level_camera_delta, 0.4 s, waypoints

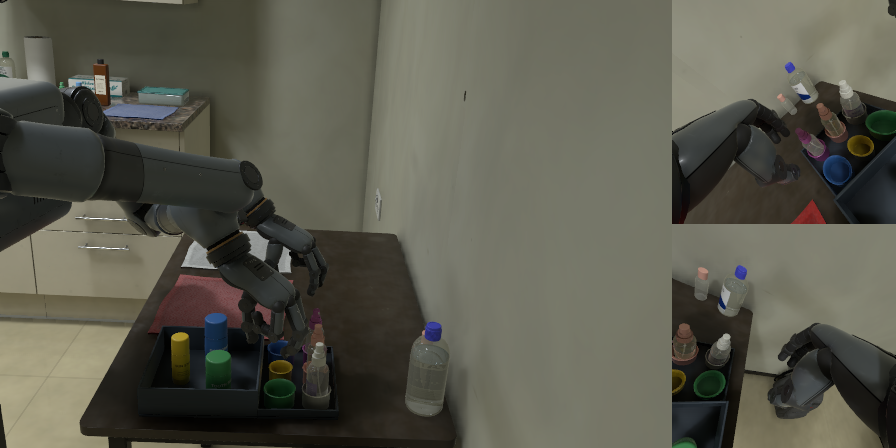R -65 491 817, 1 100 1, 92 0 -40, 44, tips 17 16 124, 26 77 125, 6 77 124, -13 41 66. L -42 521 1060, 13 99 -3, -98 13 18, 45, tips 17 -16 124, 26 -77 125, 6 -77 124, -13 -40 66. Base. Camera 1420, 2 35 94, 100 -6 0

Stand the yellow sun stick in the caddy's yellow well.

R377536597500528501499t500500500i500500500m500499500r500500499 L453494652503525513499t500500500i500499500m500500500r500500499 B500500500
